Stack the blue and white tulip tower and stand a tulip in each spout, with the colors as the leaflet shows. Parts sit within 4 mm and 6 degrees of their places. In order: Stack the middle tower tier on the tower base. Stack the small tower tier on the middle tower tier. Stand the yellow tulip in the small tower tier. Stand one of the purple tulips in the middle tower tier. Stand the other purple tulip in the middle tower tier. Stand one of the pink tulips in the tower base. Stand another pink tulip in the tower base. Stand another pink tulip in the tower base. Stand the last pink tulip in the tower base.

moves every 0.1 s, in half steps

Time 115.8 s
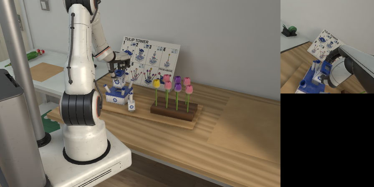C529 R468671613506596527540473587052t522529676i534603678m509603678r485561579l468560572e454545490

hold
hold
R501494497501500502500
hold
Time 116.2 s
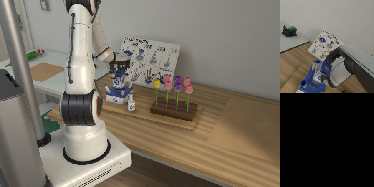C529 R468671613505596528541473587052t522529676i534603678m509603678r485561579l468560572e454545491

R501496497
hold
hold
R500496496499500498500
R497498495494502497500
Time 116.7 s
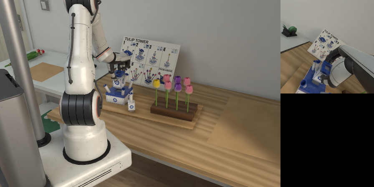C529 R468671613505596528540473587052t522529676i534603678m509603678r485561579l468560572e454545491

R494502494492504498500
R497506495
R499508494497500499500
R500506496
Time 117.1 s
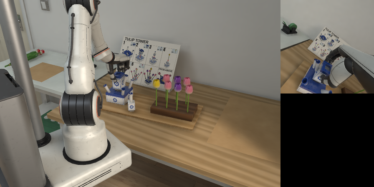C529 R467673612507597524542476588052t522529676i534603678m509603678r485561579l468560572e453546492

R498506497
R499506498
R501508497
R501508497
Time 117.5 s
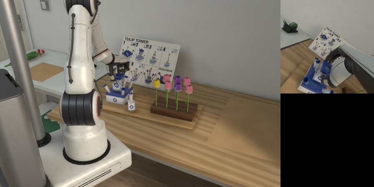C529 R467675612507597523541476588052t522529676i534603678m509603678r485561579l468560572e453547493

R500508496
R501506497
R501506497
R501504497
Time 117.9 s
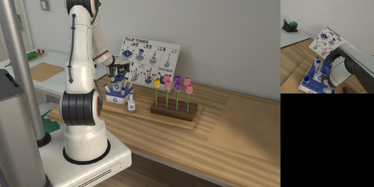C529 R467677612507597523541476588052t522529676i534603678m509603678r485561579l468560572e453548494

R501496497
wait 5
R499498498t501514498i499494499m499493498
Rt500505500i500498500m500497500
Rt500499500i500501500m500501500
